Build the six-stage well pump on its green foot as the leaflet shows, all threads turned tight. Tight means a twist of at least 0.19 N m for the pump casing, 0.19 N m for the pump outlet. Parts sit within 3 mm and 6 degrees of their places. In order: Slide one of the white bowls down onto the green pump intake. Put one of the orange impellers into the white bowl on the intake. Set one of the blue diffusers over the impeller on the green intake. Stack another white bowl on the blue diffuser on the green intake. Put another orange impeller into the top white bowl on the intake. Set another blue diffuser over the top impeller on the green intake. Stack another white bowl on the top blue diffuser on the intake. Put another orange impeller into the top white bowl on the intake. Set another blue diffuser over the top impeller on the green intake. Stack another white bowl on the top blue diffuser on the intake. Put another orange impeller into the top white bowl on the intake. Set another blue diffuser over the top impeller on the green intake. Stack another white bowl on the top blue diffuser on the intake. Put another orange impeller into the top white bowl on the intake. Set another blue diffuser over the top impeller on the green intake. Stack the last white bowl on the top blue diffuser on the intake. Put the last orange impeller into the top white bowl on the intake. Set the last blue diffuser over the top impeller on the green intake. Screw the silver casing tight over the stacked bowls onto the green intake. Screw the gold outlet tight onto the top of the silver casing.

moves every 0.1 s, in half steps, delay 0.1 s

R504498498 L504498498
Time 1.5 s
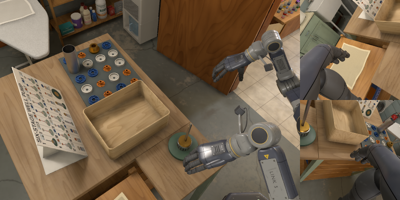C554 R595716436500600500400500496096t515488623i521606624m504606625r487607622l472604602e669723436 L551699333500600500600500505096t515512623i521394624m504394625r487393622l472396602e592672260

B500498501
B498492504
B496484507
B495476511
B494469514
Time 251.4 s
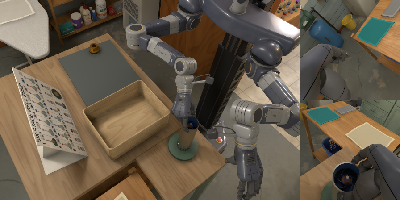C554 R550726384537591480453500412040t515509625i514583626m506545563r490543556l478542551e493694478 L574699319500600501479499598096t515512623i521394624m504394625r487393622l472396602e634685367

Rt501521497i502480497
R501498504t501507500i501493500
R504494513t500499500i500501500
R506490523t500498500i500502500
R497490536t500496500i500501500
R486494544t500495500i500499500
R487496550
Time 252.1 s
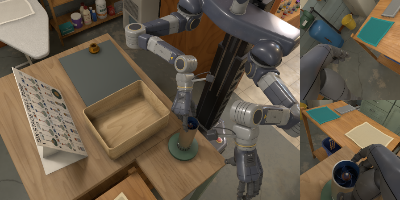C554 R549725388537591480453500412048t514507625i514594625m506545563r490543556l478542551e490694482 L574699319500600501479499598096t515512623i521394624m504394625r487393622l472396602e634685367

R496498552i501493501e482502533
R511498549i502491502e490496523
R525500541i502490502e494498513
R537500533i503490501e500498500
R547500523i504490501e506494487
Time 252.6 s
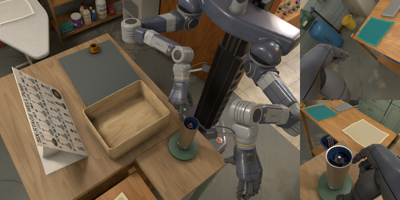C554 R548725400537591479451500413049t515504625i512591625m506545563r490543556l478542551e487693488 L573699319500600500479500598096t515512623i521394624m504394625r487393622l472396602e634685367

R555502510
R550502495
R542500481500498500500i502503500
R531500473i501505500
R518500467i501507500
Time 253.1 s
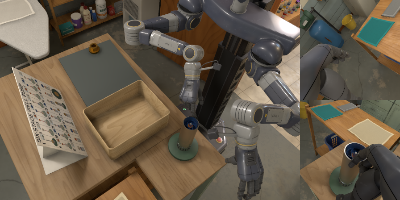C554 R561725399537591480453500412043t515504625i516579626m506545563r490543556l478542551e492692479 L574699319500600501479499598096t515512623i521394624m504394625r487393622l472396602e634685367

R507500463i500509500e517500475
R491500460i499511499e511500484
R476502463i498513499e505502493
R463502471i498514499e497504504
R450502483i498511499e489506514
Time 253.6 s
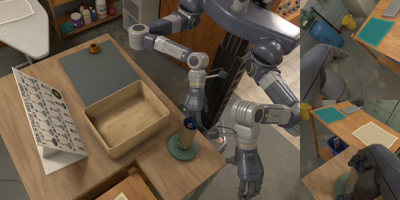C554 R562725389538590480454500411047t515504625i518587626m506545563r490543556l478542551e495692474 L574699319500600501479499598096t515512623i521394624m504394625r487393622l472396602e634685367

R445500498i496506499
R451500513i496499499
R461500525i496495500
R472498533i496492500
R483498540i497491501
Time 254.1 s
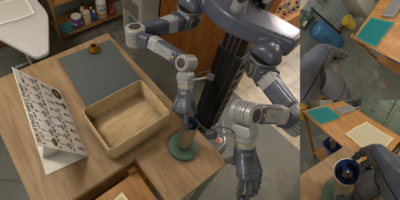C554 R550725389537591480453500412053t514504625i515598624m506545563r490543556l478542551e491694480 L573699319500600501480500598096t515512623i521394624m504394625r487393622l472396602e634685367

R494500544i499489501e484500530
R508500546i501489501e487492526
R520500544i502488501
R534500535i502489502
R547500523i502490502
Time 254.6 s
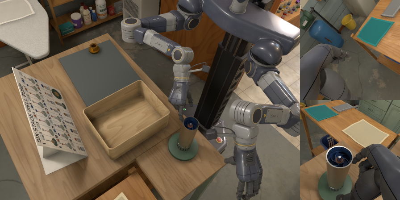C554 R549725400537591479452500413049t515504625i512590625m506545563r490543556l478542551e487693488 L573699319500600501479500598096t515512623i521394624m504394625r487393622l472396602e634685367

R552500507i502495501
R548502495i502499500
R540500483i502503500
R531500473i502505500
R519500465i501507500e520492469
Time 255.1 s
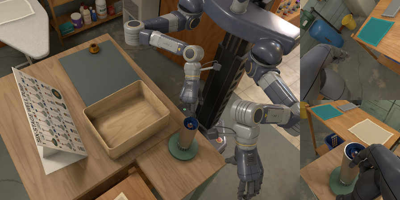C554 R560725400537591480453500412044t515504625i514580626m506545563r490543556l478542551e491693481 L574699319500600501479499598096t515512623i521394624m504394625r487393622l472396602e634685367

R505500460i500509500
R489500459i499511500
R475500461i498513499
R461502470i497514499
R451500481i497512498
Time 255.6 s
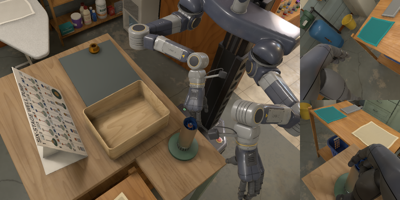C554 R562725389538590481454500411047t515504625i517586626m506545563r490543556l478542551e495693475 L574699319500600501479499598096t515512623i521394624m504394625r487393622l472396602e634685367

R444500496i495507498
R448498509i495499499
R458498505i496495500e489500518
R469498494i498493501e494500509
R483498493i500494501m500500502r500499501l500499501e497500504
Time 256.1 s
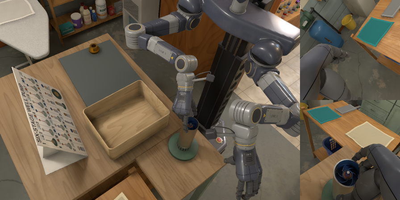C554 R550725387538591480453500412052t514504625i513596624m506545563r490543556l478542551e492694479 L573699319500600500480500598096t515512623i521394624m504394625r487393622l472396602e634685367

R494498497i502495501m500499506r500499502
Rt500501500m500498507r500498506l501498505
Ri502499500m500499507r500499505l500499504
R499498506498498500500m500500505l501498506
R497500518500484500500m500501504r500500502
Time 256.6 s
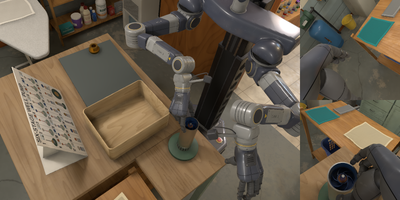C554 R548725385537591480453500412047t515504625i514589625m506543570r490541561l478540555e491694480 L574699319500600501479499598096t515512623i521394624m504394625r487393622l472396602e634685367

R494500531500472500500r500500502
R486500542500466500500m500500501r500500502l500500502
R483500550500464500500r500500502
R490498553500464500500i501492501r500500502
R503498549500462500500i502490502e488520530
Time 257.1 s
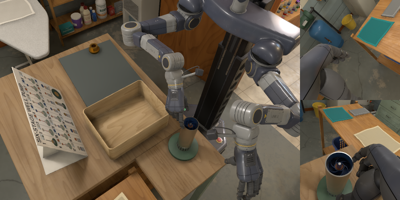C554 R544726395541591491478500402050t514505625i513596624m506544574r490541564l479539559e486700491 L573699319500600501479499598096t515512623i521394624m504394625r487393622l472396602e634685367

R517498540500462498500i503489502e495520515
R531500528500462498500i505490502e502522498
R541502511500460500500r500499501e510516477
R539502499500462500500i503501500
R535500498502464500500i501504500
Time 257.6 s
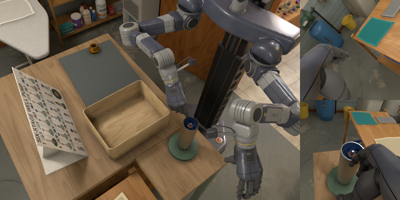C554 R549725403542591505512499401043t515505625i516581626m506544574r490540566l479539560e487704490 L574699319500600500479500598096t515512623i521394624m504394625r487393622l472396602e634685367

R529500499502464500500i500506499
R523500488500464500500i499505499
R515498472500464500500i498504499
R507498463500464500500
R502500458500466500500i499501500
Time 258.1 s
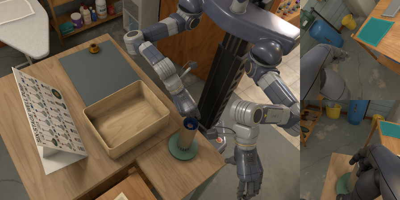C554 R555726399538591518542500409046t515505625i516588625m506544574r490540566l479539560e492706480 L574699319500600501479500598096t515512623i521394624m504394625r487393622l472396602e634685367

R494500454500466500500
R488500455498464500500
R481502460498466500500
R476508463500470502500
R484506479498480500500
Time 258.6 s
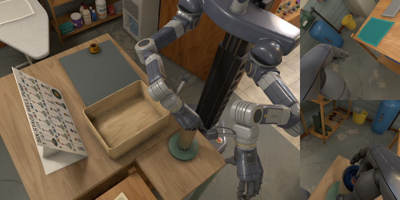C554 R551726386530590531572500430047t515505625i515589625m506544574r490540566l479539560e511700459 L574699319500600501479499598096t515512623i521394624m504394625r487393622l472396602e634685367

R493502495498492500500
hold
hold
hold
hold
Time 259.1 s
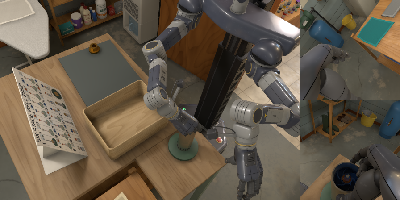C554 R550727384528591532576500435047t515505625i515589625m506544574r490540566l479539560e513699457 L573699319500600500479500598096t515512623i521394624m504394625r487393622l472396602e634685367

hold
R502500502
hold
hold
Rt500502500i500497500
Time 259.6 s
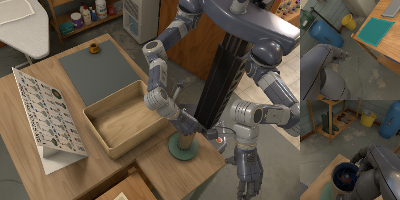C554 R550727383528591532576500435047t515505625i515589625m506544574r490540566l479539560e514699457 L574699319500600501479499598096t515512623i521394624m504394625r487393622l472396602e634685367

Rt500510500i500494500
hold
Rt500498500i500499500
Rt501508500i501489500m500500499r500500499l500500499
Rt502520498i502477498m500500497r500500497l501500497
Rt502533495i503467494
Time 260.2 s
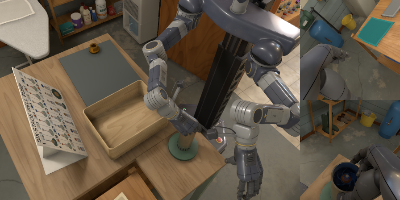C554 R550727383528591532576500435041t515508625i515583625m506544573r490540565l479539558e514699457 L574699319500600501479499598096t515512623i521394624m504394625r487393622l472396602e634685367

R501500508500512500500i503469494m500500497r500500497l501501497e479504514
R500500510500528500500t503534494i503468493m500500497r500500497l501500497e455512532
R498500510500536500500m500500497r500500497l500500498
R498500510500538500500m500500497r500500497l500500498
R500500510500538500500
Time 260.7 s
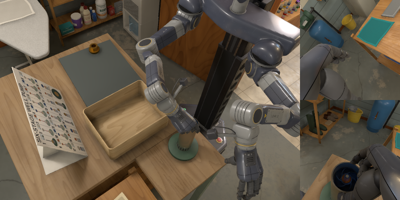C554 R550727384534591524558500418039t513509625i514583625m506544568r491540560l479539554e504702465 L574699319500600501479499598096t515512623i521394624m504394625r487393622l472396602e634685367

R501500508500538500500t504532494m500500497r500501497l500501498
R501500508500538500500
R501500508500536498500m500500497l500501498
R501500508500536498500m500501498r499501499e477494528
R501500508500538500500
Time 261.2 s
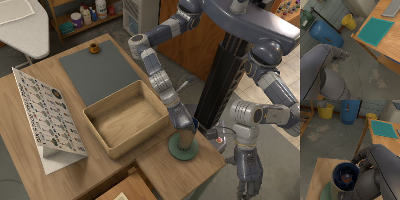C554 R549727384541590511526500404039t514510624i514583625m506544564r490541557l479541552e496703474 L574699319500600501479499598096t515512623i521394624m504394625r487393622l472396602e634685367

R502500509500538500500
R502500509500538500500m500501499r500501499l500501499
R502500509500538500500
R502500509500538500500e492474511
R503500507500538500500e495468507
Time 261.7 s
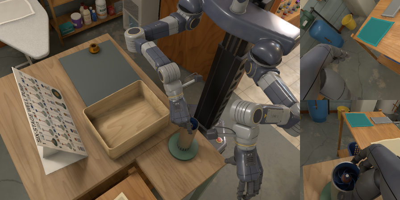C554 R549727384543590496491500400040t514510624i514584625m506546563r490542556l478542551e491698480 L574699319500600501479499598096t515512623i521394624m504394625r487393622l472396602e634685367

R503500507502538500500
R503500507502538500500
R503500507500538500500
R503500507500538500500
R503500507500538500500
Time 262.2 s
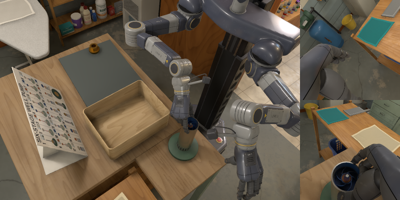C554 R549727385539590481457500410040t514510624i514584625m506546562r490542556l478542551e492691480 L574699319500600501479499598096t515512623i521394624m504394625r487393622l472396602e634685367

R505500507500538502500e516472481
R505500507502538502500
R505498505502538500500
R505498505500536500500
R505500505500536500500
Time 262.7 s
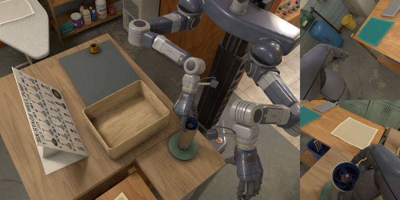C554 R550727385529590469428500430040t514510624i514584625m506546562r490542556l478542551e497686474 L574699319500600501479499598096t515512623i521394624m504394625r487393622l472396602e634685367

R505500505500538500500
R505500505500538500500e532484467
R503500505500538500500
R503498505502538500500
R504498503502538500500
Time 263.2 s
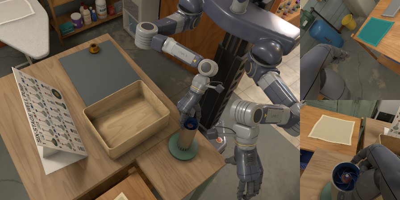C554 R550727385517590461408500460040t514510624i515584625m506546562r490542556l478542551e505683465 L574699319500600501479499598096t515512623i521394624m504394625r487393622l472396602e634685367

R504500503500538500500
R503500505500538500500
R503500505500538500500e542494471
R504500503500538502500
R503500505500540502500t508532494r500501500
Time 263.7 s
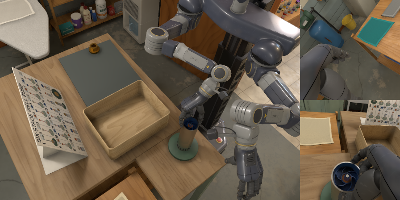C554 R550727385503590457400500493040t511510624i516583626m506546562r490542556l478542551e516682457 L574699319500600501479499598096t515512623i521394624m504394625r487393622l472396602e634685367

R503500505500540500500
R504500503500538500500
R503500505500538502500e547498478
R499498504500490500500t514531495e489498506
hold
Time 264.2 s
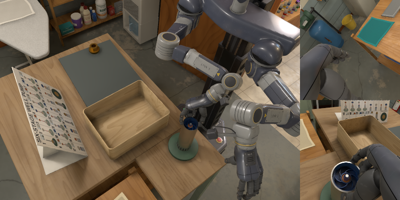C554 R551727385495591458401501514039t509511624i516584626m506546562r490543556l478542551e522683453 L574699319500600501479499598096t515512623i521394624m504394625r487393622l472396602e634685367

hold
hold
hold
R502498498498516500500t511531495i502469494
R503498496498528502500
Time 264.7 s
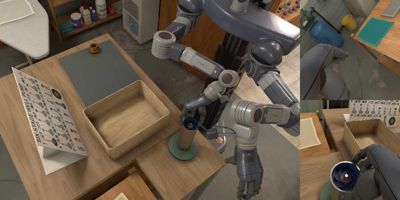C554 R550727385496591458401500511040t512510624i516583625m506546562r490543556l478542551e521683454 L574699319500600501479499598096t515512623i521394624m504394625r487393622l472396602e634685367

R503500496498522502500t513529495i501471494
Rt515528495
Rt516528495
Rt516530495i501468494
Rt512524497i501475496
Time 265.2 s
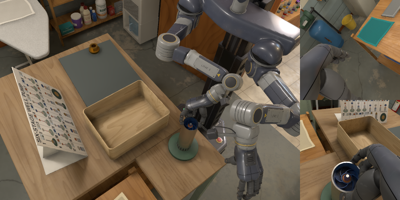C554 R551727385491590458402500521039t510511624i517583626m506546562r490543556l478542551e525684451 L574699319500600501479499598096t515512623i521394624m504394625r487393622l472396602e634685367

R502498500t504508500i499492500
R500496500t500499500i500501500
R500492500t500498500i500502500
R500488502500502500500t501497500i500503500
R499478504t501496500i500503500e503476505
R494466509t503493500i499506500m500499505r500500503l500499504e501462508
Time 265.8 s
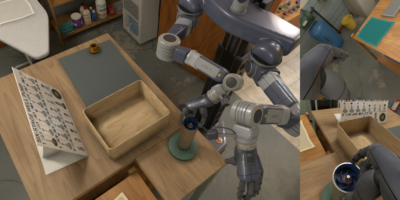C554 R551726384490590458403500522044t510507624i517587626m506546562r490543556l478542551e526682452 L574699319500600501479499598096t515512623i521394624m504394625r487393622l472396602e634685367

R476456520t504495501i499503500m500499506r500499504l500499503e480458521
R451452532500498500500m500500506r500498507l501498505
R424464549500492500500t502500500m500500506l500500503
R403482563500486498500i499500500m500499505r500501503l500500503e398484577
R393496572500482500500t501501500m500499504r500500502l500500502e393490596
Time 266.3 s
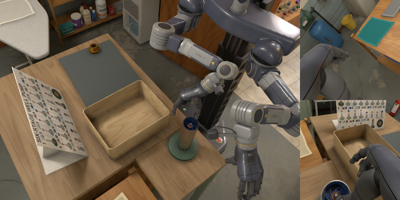C554 R538715392492590457402500518051t514502624i516591626m506544571r490541563l478540556e510673464 L574699319500600501479499598096t515512623i521394624m504394625r487393622l472396602e634685367

R394508576500478500500r500500502e398500611
R396516577500476500500m500500501l500500501e406512625
R398522577500476500500r500499501l500500501e417518639
R400526581502476500500e433536644
R401528584502476500500
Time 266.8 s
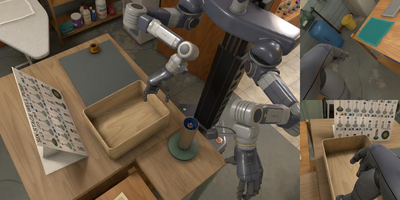C554 R509719412502590457400500496050t514503625i515591626m506544574r490540566l478540558e485677500 L574699319500600501479499598096t515512623i521394624m504394625r487393622l472396602e634685367

R403530584500476500500l501499501
R407530587498476500500e492548665
R410530591500476500500e513548663
R412532594500478502500e531554652
R416532594500482502500e544552634
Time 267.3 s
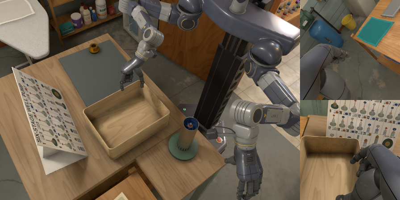C554 R484728436512590459404500473050t514503625i515591626m506544574r490540566l479539559e485692544 L573699319500600501479499598096t515512623i521394624m504394625r487393622l472396602e634685367

R419532597500488500500e554542616
R425532600e559536598
R430532605e563534587
R433530608e562532570
R437530608e562534560
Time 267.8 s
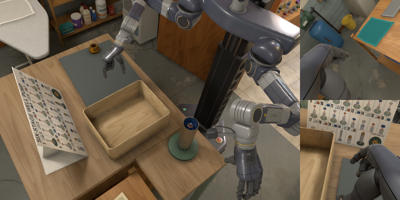C554 R464736460515590459406500466050t515503625i515591626m506544574r490540566l479539559e498700567 L573699319500600501479499598096t515512623i521394624m504394625r487393622l472396602e634685367

R441528609e562532552
R445528612e558530541
R449528613e551528532
R450526615e546528525
R454526616e539528517
